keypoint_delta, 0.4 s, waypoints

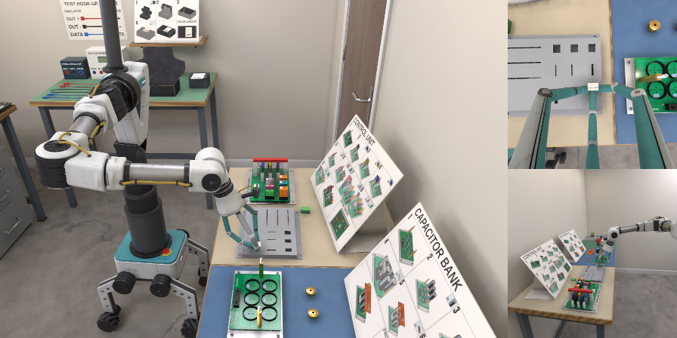R -14 768 860, 37 93 -3, -52 18 -83, 9, tips 0 -15 198, 15 9 199, 1 0 197. Base. Camera 799, -1 51 86, 100 2 0

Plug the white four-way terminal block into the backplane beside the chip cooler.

R499502499494501493504498508t501511497i484485492m502499499 B500500500
